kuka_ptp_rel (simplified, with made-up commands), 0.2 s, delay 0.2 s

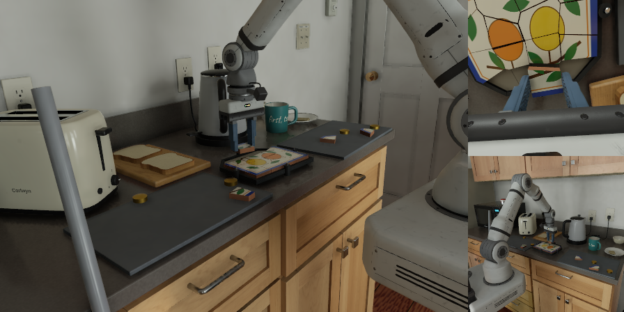R joints -10 32 102 0 45 14, 588 97 55, 1 0 -100, 6 100 0, 44. Torso joints 538. Base. Camera -167 722 351, 75 -59 -32, -63 -78 -4

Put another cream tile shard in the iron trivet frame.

PTP_REL {A1 0.02, A2 0.74, A3 0.10, A4 0.00, A5 -0.83, A6 -0.02}
GRIP(38.4)
